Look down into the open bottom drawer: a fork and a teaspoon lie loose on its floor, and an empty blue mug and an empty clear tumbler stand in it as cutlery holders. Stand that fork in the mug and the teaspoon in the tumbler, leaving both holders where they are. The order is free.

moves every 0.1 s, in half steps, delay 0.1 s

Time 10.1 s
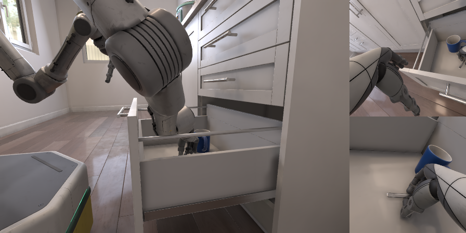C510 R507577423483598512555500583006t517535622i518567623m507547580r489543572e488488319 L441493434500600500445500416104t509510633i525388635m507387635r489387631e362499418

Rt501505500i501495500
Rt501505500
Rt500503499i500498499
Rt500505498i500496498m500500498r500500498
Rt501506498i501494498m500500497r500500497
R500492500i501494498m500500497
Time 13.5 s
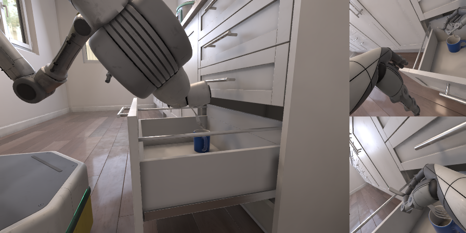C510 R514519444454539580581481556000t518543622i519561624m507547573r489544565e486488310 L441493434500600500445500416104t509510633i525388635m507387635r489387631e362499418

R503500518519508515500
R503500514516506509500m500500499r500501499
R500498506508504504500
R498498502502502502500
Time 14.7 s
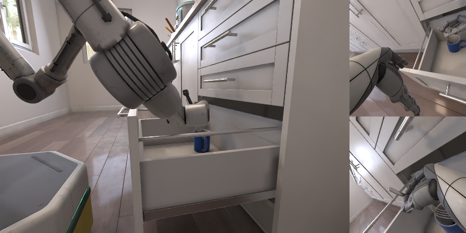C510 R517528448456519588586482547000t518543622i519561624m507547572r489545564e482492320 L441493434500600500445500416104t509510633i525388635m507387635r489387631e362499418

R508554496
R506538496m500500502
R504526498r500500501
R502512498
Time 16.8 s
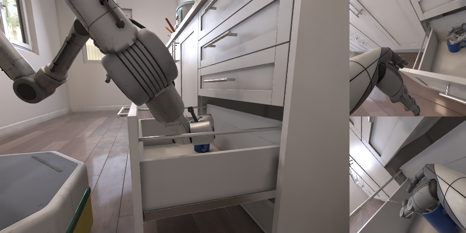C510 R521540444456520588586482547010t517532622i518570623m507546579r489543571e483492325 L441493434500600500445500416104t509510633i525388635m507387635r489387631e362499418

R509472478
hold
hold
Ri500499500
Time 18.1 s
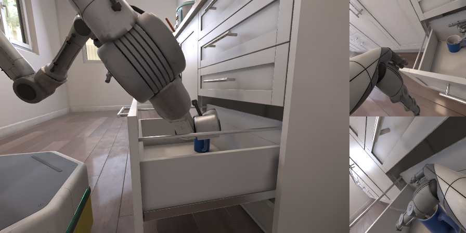C510 R524534439456519588586482547071t509491633i516610635m506547580r489543571e485490318 L441493434500600500445500416104t509510633i525388635m507387635r489387631e362499418

R498496500t501503500i499500500
R490492496496492494500t501507501i500498500
R482484489494484490500t502509501i500494500
R475478485493478486500t502510501i500491500
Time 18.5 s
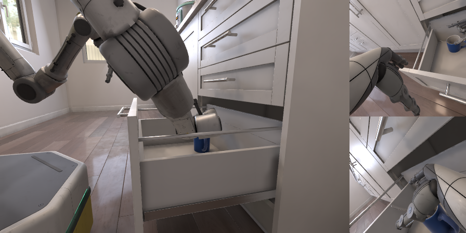C510 R522533439453522585584481551065t510495634i516606636m506547580r489543571e486489317 L441493434500600500445500416104t509510633i525388635m507387635r489387631e362499418

R469478481489472482500t502511500i500490499
R465480479491468482500t502510500i500490500
R465484479493468482500t502509500i500490500
R463490479493468484500t502509500i500490500
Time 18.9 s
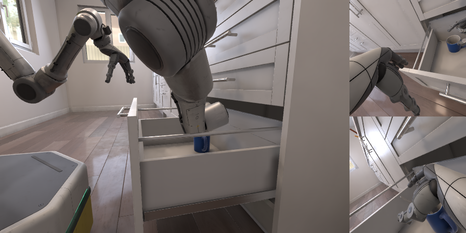C510 R515530434441535573569475568046t512508634i516593636m506547580r489543571e495480312 L441493434500600500445500416104t509510633i525388635m507387635r489387631e362499418

R463494479495466484500t502510500i500489500
R463498477497464484500t502509500i500491500
R463502477497466484500t501508500i500495500
R463506477497466484500t500499500i500497500
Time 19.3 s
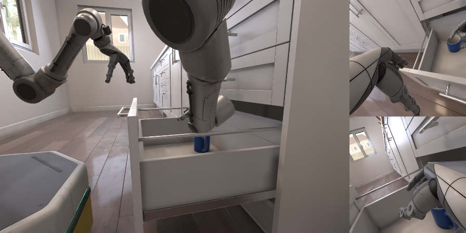C510 R506530428430545555546470583029t513519634i517581636m506547580r489543571e503471313 L441493434500600500445500416104t509510633i525388635m507387635r489387631e361499418

R465508475499466484500t500507499i501488498m501500498r500500498
R465512473499464484500t500499500i500498500m500500501r500500501
R467514473499464484500t500502500m500500501r500500501
R469516471499466484500r500500501
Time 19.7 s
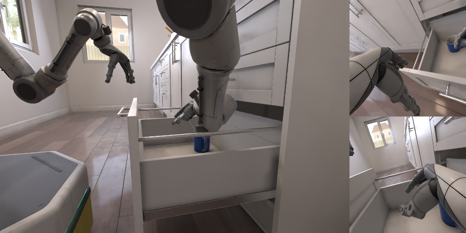C510 R498534422425555536520467592022t514523634i517575635m507547579r489543571e507466316 L441493434500600500445500416104t509510633i525388635m507387635r489387631e362499418

R471518469501466484500
R473520467501466484500
R475520465501466484500
R477522463499466484500
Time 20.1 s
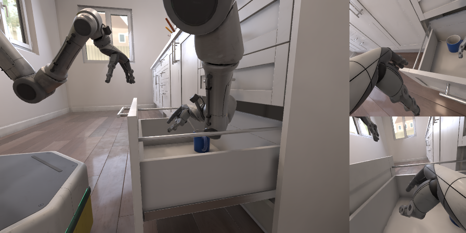C510 R492539414425564517493466594024t514522634i517578636m507547580r489543571e508464321 L441493434500600500445500416104t509510633i525388635m507387635r489387631e361499418

R481522463499466484500
R484520461501466484500
R486520459501466484500
R490520458499466484500
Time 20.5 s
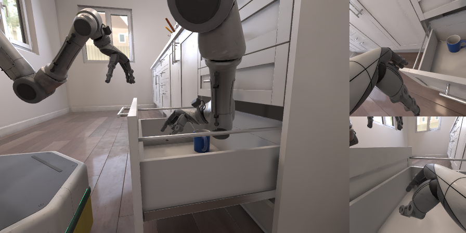C510 R489544405431573499466469589024t514522634i517578636m507547580r489543571e509462325 L441493434500600500445500416104t509510633i525388635m507387635r489387631e361499418

R492520458499464484500
R496518456499464484500
R498516454499466484500
R502512454499466484500
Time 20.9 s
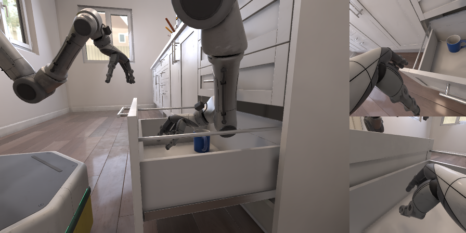C510 R488550394443580483441475577024t514522634i517578636m507547580r489543571e511460328 L441493434500600500445500416104t509510633i525388635m507387635r489387631e361499418

R504510456499466484500
R506508458499466484500
R506506456499466484500
R508502458499466486500
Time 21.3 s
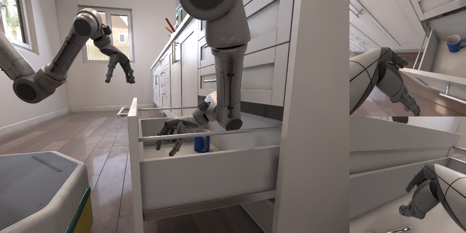C510 R489553384459586470421483559024t514522634i517578636m507547580r489543571e512456330 L441493434500600500445500416104t509510633i525388635m507387635r489387631e361499418

R512498460499464486500
R513494465501464486500
R513490467500464488500
R513484470500464490500
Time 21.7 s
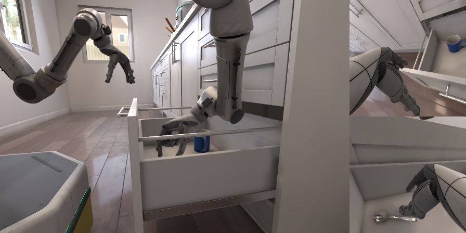C510 R493553375477590462407492537024t514522634i517578636m507547580r489543571e515450332 L441493434500600500445500416104t509510633i525388635m507387635r489387631e361499418

R513480474500466490500
R511480480502470490500
R508482488502476492500
R504488494
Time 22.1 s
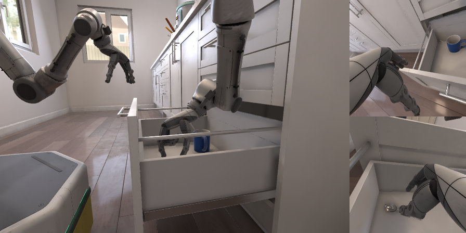C510 R496550369494591460401499513024t514522634i517578636m507547580r489543571e517444334 L441493434500600500445500416104t509510633i525388635m507387635r489387631e361499418

R502494498500496500500
R500498500
hold
hold
hold
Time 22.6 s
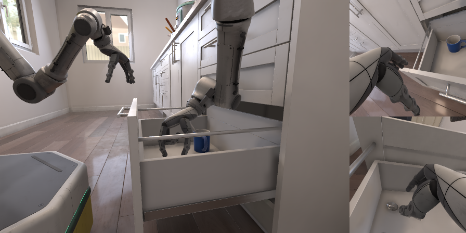C510 R497549369496591460400499510024t514522634i517578636m506547580r489543571e518442334 L441493434500600500445500416104t509510633i525388635m507387635r489387631e362499418

R496524490
R493552480
R491572472
R491578472500498498500
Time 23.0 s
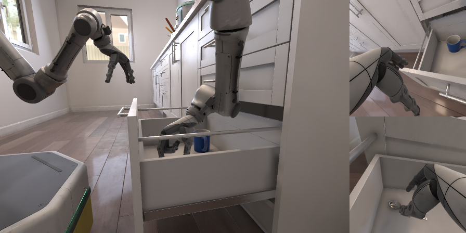C510 R496557366495591459401499510024t514522634i517578636m507547580r489543571e516446334 L441493434500600500445500416104t509510633i525388635m507387635r489387631e361499418

R491570476
R493554482
R493538486
R494526490500500498500
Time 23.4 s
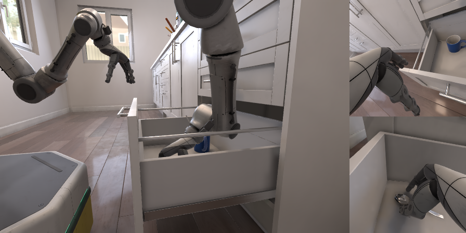C510 R494571361496591459400499509024t514522634i517578636m507547580r489543571e511458335 L441493434500600500445500416104t509510633i525388635m507387635r489387631e362499418

R496512496
hold
Rt501504500i500496500
Rt501505500i500494500
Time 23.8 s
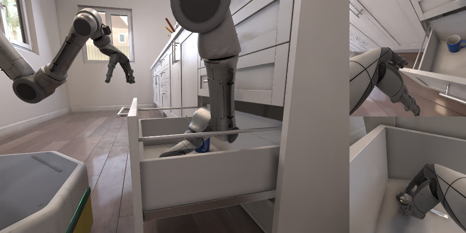C510 R494573360497591459400501509024t514522634i517578636m507547580r489543571e510460335 L441493434500600500445500416104t509510633i525388635m507387635r489387631e361499418

hold
Rt501505500i500494500
Ri500494500
Rt501505500i500494500
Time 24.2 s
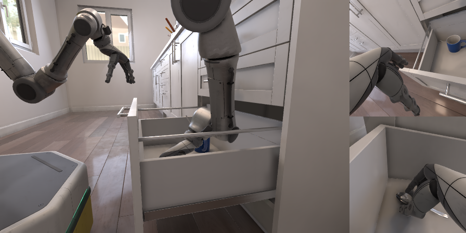C510 R494573360497591459400501509020t514524634i517572636m507547580r489543571e510460335 L441493434500600500445500416104t509510633i525388635m507387635r489387631e361499418

Rt501506500i500494500
Ri500494500
Rt501507500
Rt501507499i501495498
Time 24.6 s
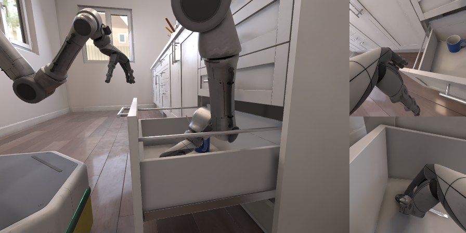C510 R494573360497591459400501509016t514524635i517566636m507547580r489543571e510460335 L441493434500600500445500416104t509510633i525388635m507387635r489387631e362499418

Rt501514497i501489496m500500497r500500497
Rt502520495i503483494
Rt502521495m500500496r500500497
Rt501512496i502490496m500500497r500500497
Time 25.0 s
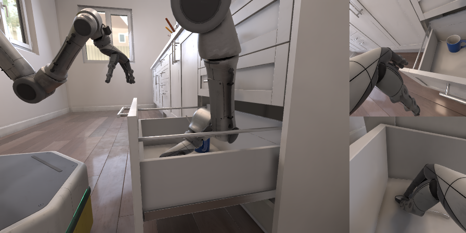C510 R494574360497591459400501509000t516536632i519554632m507547578r489543569e510460335 L441493434500600500445500416104t509510633i525388635m507387635r489387631e362499418

Rt500509498i501494498m500500497r500500497
Rt500510497i501492497m500500497r500500497
Rt500510497m500500497r500501497
Rt500512497i501490497m500500497r500501497
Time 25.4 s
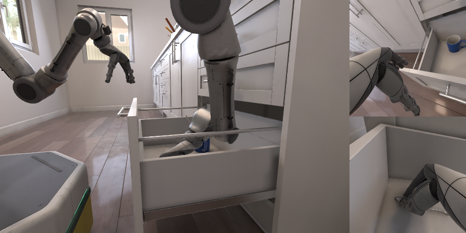C510 R494574360497591459400500509000t516536633i519553633m507547574r489543565e509461335 L441492434500600500445500416104t509510633i525388635m507387635r489387631e362499418

R500494500t500512497m500500497r500501497
R502486502t501513497i502489496m500500497r500501497
R502476504t501514496i502488495m500500497
R504464508t500509498i501493498m500501497r500501499
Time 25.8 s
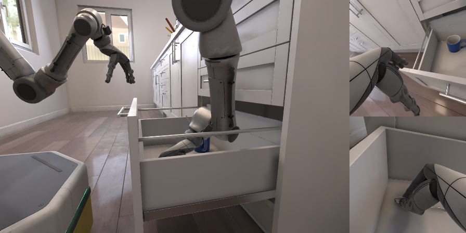C510 R494572360497591459400500509000t516537633i519553634m507548570r489545561e510460335 L441493434500600500445500416104t509510633i525388635m507387635r489387631e362499418

R505456514t500505499i500497499r500502499e516468507
R505454516t500505499
R504464512t500505499
R502482504t501507498i501495499m500500501r500500501
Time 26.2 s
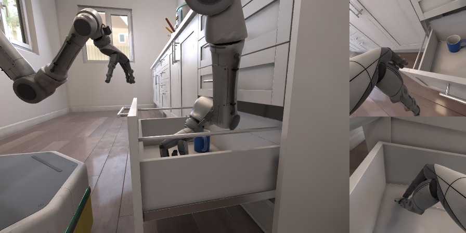C510 R495563363497591459400501509000t516536634i518553634m507549568r489547560e514453335 L441493434500600500445500416104t509510633i525388635m507387635r489387631e362499418

hold
hold
hold
R498476494496492494500i501493498
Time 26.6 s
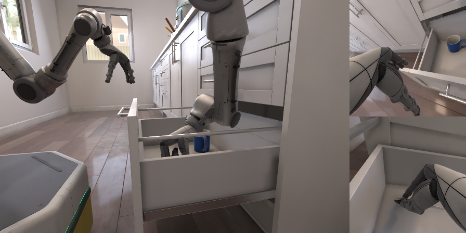C510 R496562364496591459400500509000t516537634i519553635m507548569r489547561e514451335 L441493434500600500445500416104t509510633i525388635m507387635r489387631e362499418

R498452490492484488500
R500440492489480484500t500508498i501492497
R502440494483476481500t501510498i501492497
R508446498481472483500t501513497i501491497m500500499r500500499
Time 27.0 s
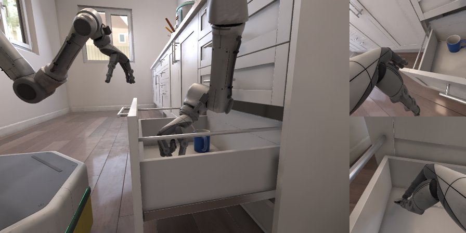C510 R496553362511588454401510496000t516536634i519551634m507549569r489547561e517443337 L441493434500600500445500416104t509510633i525388635m507387635r489387631e362499418

R512454504479472485500t502515495i502491496
R516460511477472485500t501516495i502488495
R517466515474472487500t502516494i503485493
R521470517474474487500t501515495
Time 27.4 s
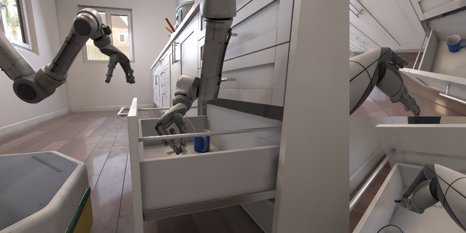C510 R500543362531578445405519473000t516538634i518553635m507548568r489547560e517435348 L441493434500600500445500416104t509510633i525388635m507387635r489387631e362499418

R523474517474474487500t501515495i503484493
R527474517472472489500t501515495
R531476515472474489500t501516495
R533476513474474487500t501516495
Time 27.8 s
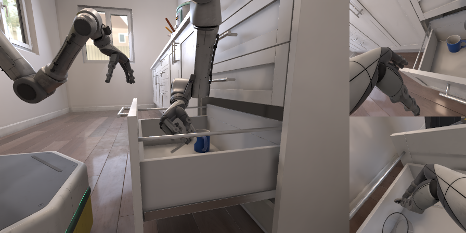C510 R507537366548563440415519451000t516538634i519552635m507548568r489547560e513435362 L441493434500600500445500416104t509510633i525388635m507387635r489387631e362499418

R536474511474474487500t501516495
R540472510475474485500t501515495
R542472504475474485500t501515495
R542472500473474485500t501515495
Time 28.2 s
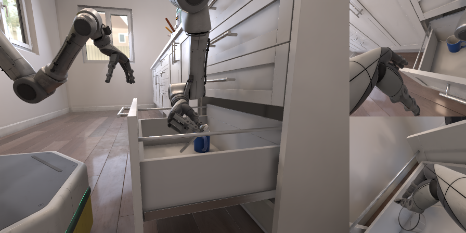C510 R516531367565547440427515433000t516538634i519552635m507548568r489547560e507436372 L441493434500600500445500416104t509510633i525388635m507387635r489387631e362499418

R542472496473474485500t501515495
R542476492475476483500t501515495
R542482490475476483500t501515495
R539488488475476485500t501515495
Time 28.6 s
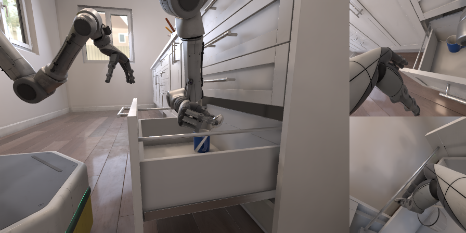C510 R526525366580527446442508419000t516538634i519552635m507548568r489547560e503438378 L441493434500600500445500416104t509510633i525388635m507387635r489387631e362499418

R535494487475478485500t501515495e480540505
R528500489478482487500t501515495
R518502491484486491500t501515495
R508500496492492496500t501515495
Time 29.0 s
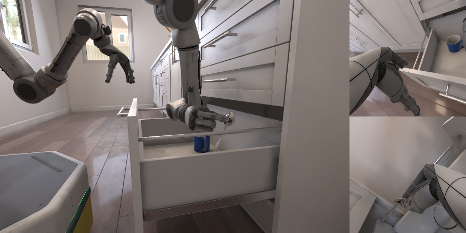C510 R534524364589511455455498411000t516538634i519552635m507548568r489547560e499445380 L441493434500600500445500416104t509510633i525388635m507387635r489387631e362499418

R502498498t501513496i502487494
Rt501507498i501492497
Rt501506499i501494498
R496500500500500498500t500506498
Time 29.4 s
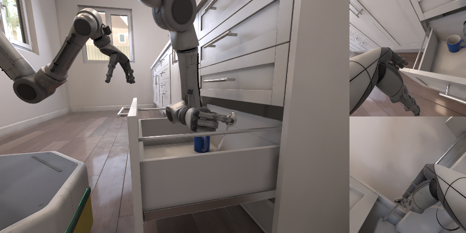C510 R535524364590509457457496410000t516537634i518553635m507548568r489547560e498447380 L441493434500600500445500416104t509510633i525388635m507387635r489387631e362499418

R486512501502500490500m500500501r500500501
R474530503503500482500t501507498
R464548505505500476500
R458560504505498474500
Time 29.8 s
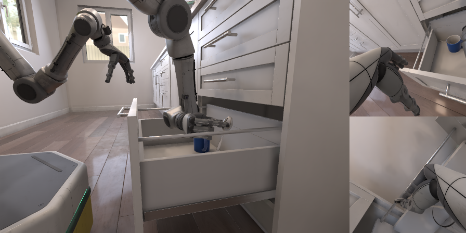C510 R531529365590501457457502410000t516536634i519552635m507548568r489547561e494452381 L441493434500600500445500416104t509510633i525388635m507387635r489387631e362499418

R460560502505498478500t501509498i501492497e440588488
R468552499505498484500t501511497i501491496m500500499e445578482
R476542495502498488500t502512496i502489495r500500499e449562484
R482532497502498492500t501514495i502487494e454550488
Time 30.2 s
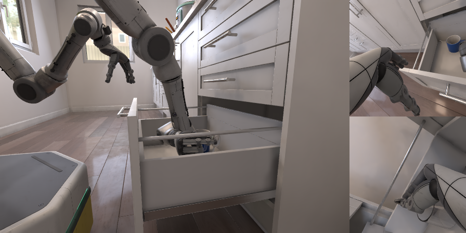C510 R524541365589489457458511410000t516537634i518552635m507549568r489547561e482470379 L441492434500600500445500416104t509510633i525388635m507387635r489387631e362499418

R486522499502500494500t502515495i503485494e464538489
R490514500t501510497i502489496
R494508498500498498500t500506499i501494498
hold
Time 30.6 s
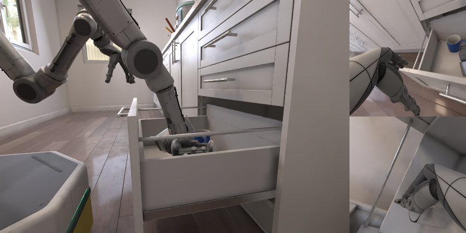C510 R521546365589485456458514410000t516537634i519552634m507548568r489547560e474479377 L441493434500600500445500416104t509510633i525388635m507387635r489387631e362499418

Rt501507498m500500501r500500501
Rt501508498
Rt501506498i501496498
Rt500502500i500499500m500500499r500500499
Rt500499500i500501500m500500499r500500499
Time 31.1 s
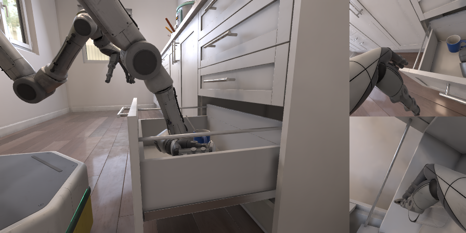C510 R521547365589485457459514410000t516536634i519552635m507548569r489547561e473480376 L441493434500600500445500416104t509510633i525388635m507387635r489387631e362499418

hold
Rt500500499
Rt500500499i499503501
Rt500498500i499506502
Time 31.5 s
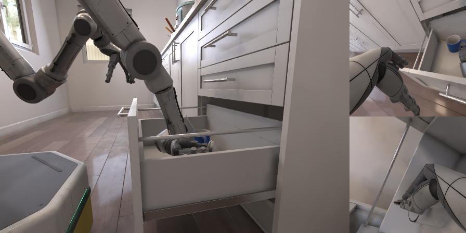C510 R521547365589485457459514410000t516533634i519550634m507548568r489547560e473480376 L441493434500600500445500416104t509510633i525388635m507387635r489387631e362499418

Rt499495500i498513502m500499504r500499503
Rt499492500i498519501m500499506r500497506
Ri498515500m500500507r500497507
Rt499497500m500500507r500498507
